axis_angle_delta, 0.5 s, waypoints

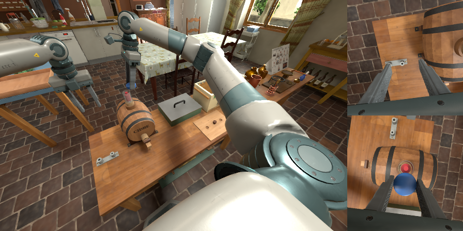R 702 -156 395, 0 26 -97, 100 -2 0, 50. L 701 59 343, 1 0 -100, -3 -100 0, 62. Base. Camera 124 -45 730, 57 -38 -73, -55 -83 0

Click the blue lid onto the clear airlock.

right position: 0.0 3.6 -0.5; rotation: 0.42 -0.64 -0.64 0.2; gripper: 4.0
left position: 0.0 0.0 0.0
base: 0.0 0.0 0.0
